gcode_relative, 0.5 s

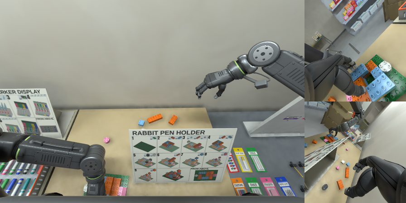R 449 -222 332, 0 0 -100, 7 100 0, 51, tips 13 8 105, 20 71 105, 6 71 105, -8 34 55, -18 33 50. L 153 219 75, 7 0 -100, 99 -9 7, 51, tips 12 -8 104, 20 -71 105, 6 -71 105, -9 -35 52, -18 -33 48. Base. Head 0 52. Camera 128 0 703, 62 0 -78, 0 -100 0

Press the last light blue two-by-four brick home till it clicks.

T1 G91 G1 X0.0 Y0.0 Z0.0 A0.0 B0.0 C0.0 S51.5
T2 G91 G1 X1.4 Y-1.1 Z-16.9 A-0.3 B-0.5 C0.1 S51.1
T2 M100 (ring) 0.0 0.0 1.5
T2 M100 (little) 0.3 0.1 1.8
